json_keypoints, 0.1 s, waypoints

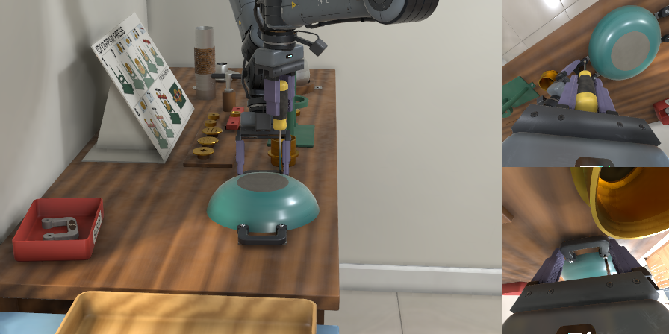R 72 -102 23, 26 42 -87, -86 52 0, 85. L 59 -58 172, -1 0 -100, 96 29 -1, 30. Base. Camera 910 1319 643, -46 -81 -35, -87 50 -1
{"right": {"points": [40.6, -153.2, 126.9, 116.4, -129.5, 22.8, 26.7, -75.1, 22.7]}, "left": {"points": [60.1, -58.0, 291.7, 83.2, -50.6, 171.6, 35.4, -65.1, 171.9]}, "base": [0.0, 0.0, 0.000]}

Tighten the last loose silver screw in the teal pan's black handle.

{"right": {"points": [41.6, -152.1, 126.5, 112.9, -125.6, 22.3, 31.6, -76.5, 22.4]}, "left": {"points": [58.6, -59.6, 289.7, 67.1, -65.4, 169.7, 50.2, -54.3, 169.7]}, "base": [-0.3, -0.3, 0.000]}
